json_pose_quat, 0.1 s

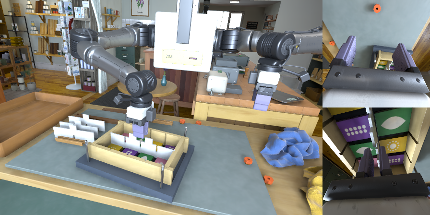R 548 -70 122, 0 0 -100, -98 17 0, 15. L 460 300 250, 0 0 -100, 98 -17 0, 77. Base. Camera 1085 98 454, -91 -17 -39, -21 98 6
{"right": {"position": [0.548, -0.070, 0.122], "rotation": [0.001, -0.642, 0.766, -0.001], "gripper": 0.015}, "left": {"position": [0.460, 0.300, 0.250], "rotation": [0.001, 0.766, 0.643, 0.001], "gripper": 0.077}, "base": [0.000, 0.000, 0.000]}

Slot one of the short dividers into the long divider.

{"right": {"position": [0.545, -0.089, 0.146], "rotation": [0.001, -0.647, 0.762, -0.001]}}
